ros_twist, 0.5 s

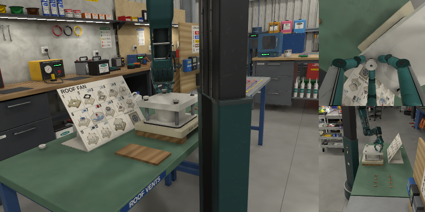R 15 -452 991, 0 0 -100, 35 94 0, 37, tips 0 -27 152, 23 13 152, -23 13 152. Base. Camera 190 777 1233, -11 -96 -26, -99 13 -6

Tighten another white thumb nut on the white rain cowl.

twist: {linear: {x: 0.000, y: -0.001, z: 0.001}, angular: {x: 0.00, y: 0.01, z: 0.03}}
gripper: {position: 0.024}
thumb: {thumb_x: 0.000, thumb_y: 0.009, thumb_z: 0.000}
index: {index_x: -0.009, index_y: -0.005, index_z: 0.000}
middle: {middle_x: 0.009, middle_y: -0.005, middle_z: 0.000}
cmd_vel: {linear: {x: 0.000, y: 0.000}, angular: {z: 0.000}}
